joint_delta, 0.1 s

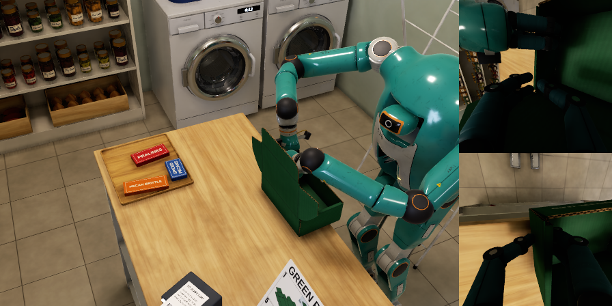R joints 66 51 -53 104 82 -85 -30, 447 -121 891, -1 24 -97, -2 97 24, 3, tips 0 -8 142, 12 12 146, -12 13 146. L joints 73 31 -48 80 92 -65 -36, 519 -78 966, 1 -71 -71, -3 71 -71, 5, tips 0 11 146, 12 -12 147, -12 -10 147. Torso joints 479. Base. Camera 1157 926 2044, -32 -69 -65, -91 41 0

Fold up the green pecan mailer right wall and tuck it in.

R501498498499499498501497t500515492i500484493m500484492 L502469489473482516499495t500494500i500506500m500505499 B500500500
